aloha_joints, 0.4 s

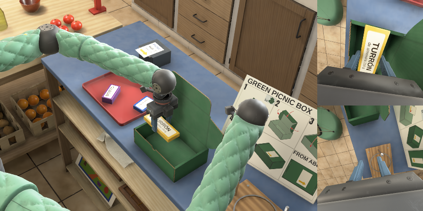R joints 89 82 -75 96 -81 100 -64, 675 -668 253, 2 15 -99, 99 -17 0, 40. L joints 90 -4 -89 78 89 -91 -18, 727 -328 121, 0 1 -100, 99 -17 0, 54. Torso joints 646. Base. Camera -130 -1064 1260, 55 49 -68, 67 -74 2
[1.562, -0.071, -1.556, 1.355, 1.552, -1.584, -0.314, 0.49, 1.556, 1.434, -1.303, 1.680, -1.412, 1.752, -1.123, 0.36, 0.646, 0.000, 0.000, 0.000]

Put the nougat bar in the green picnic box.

[1.572, -0.154, -1.560, 1.267, 1.556, -1.574, -0.318, 0.40, 1.561, 1.430, -1.300, 1.681, -1.412, 1.759, -1.118, 0.36, 0.642, 0.000, 0.000, 0.000]
